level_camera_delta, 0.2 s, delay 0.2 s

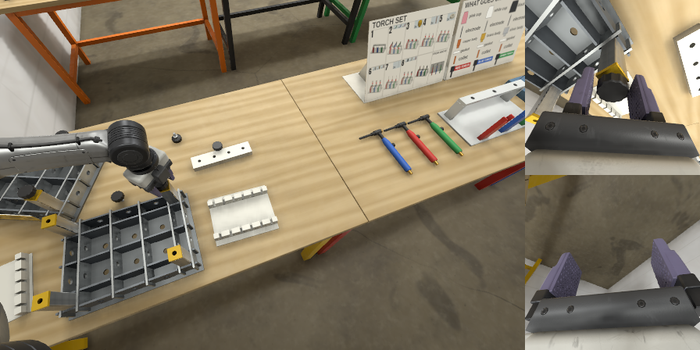R 539 400 53, 0 100 0, 92 0 -39, 94. L -278 549 289, 0 100 0, 44 0 90, 46. Base. Head 23 60. Camera 710, 0 87 50, 100 0 0

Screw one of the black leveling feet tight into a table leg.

R500500500 L500500500501500500460 B500500500
